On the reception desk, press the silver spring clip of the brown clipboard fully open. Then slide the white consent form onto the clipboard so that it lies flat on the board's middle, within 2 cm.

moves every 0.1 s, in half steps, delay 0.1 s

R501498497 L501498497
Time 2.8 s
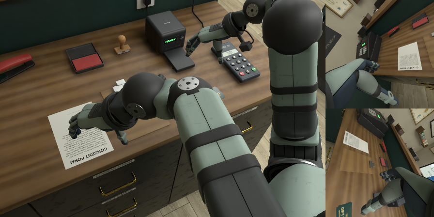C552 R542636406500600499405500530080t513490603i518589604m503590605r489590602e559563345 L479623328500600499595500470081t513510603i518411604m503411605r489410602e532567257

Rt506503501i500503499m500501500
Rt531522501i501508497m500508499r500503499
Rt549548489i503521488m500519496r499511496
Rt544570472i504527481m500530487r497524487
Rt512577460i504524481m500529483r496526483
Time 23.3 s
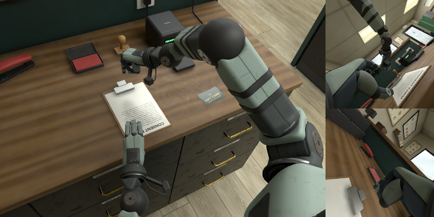C552 R484663416467594512420466549000t518537568i514540605m505537562r492534555e539579354 L494669357495555583507583445052t513493604i517428605m504429605r490428603e482641240

R526466478 L488488491
R510488492
hold
hold
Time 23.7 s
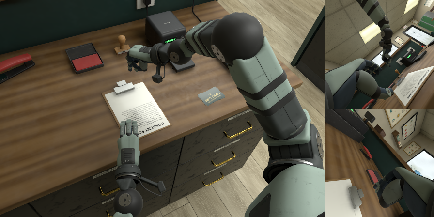C552 R488659413467594512420466549000t518537568i514540605m505537562r492534555e542576352 L493667356495555583507583445052t513493604i517428605m504429605r490428603e482639239

hold
hold
L503498497
hold
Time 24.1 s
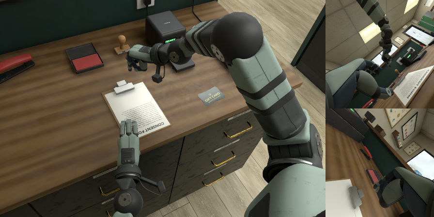C552 R488659413467594512420466549000t518537568i514540605m505537562r492534555e542576352 L493667356495555583507583445052t513493604i517428605m504429605r490428603e482639239

hold
hold
R501498497
hold
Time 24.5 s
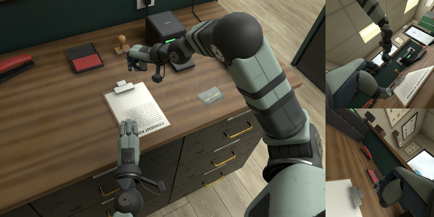C552 R487659413467594512420466549000t518537568i514540605m505537562r492534555e542576352 L493667356495555583507583445052t513493604i517428605m504429605r490428603e482639239

hold
hold
hold
hold
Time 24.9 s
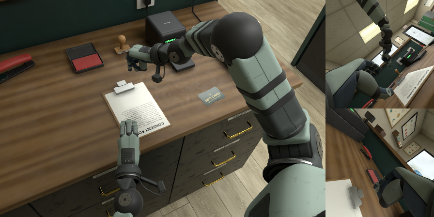C552 R487659413467594512420466549000t518537568i514540605m505537562r492534555e542576352 L493667356495555583507583445052t513493604i517428605m504429605r490428603e482639239

done
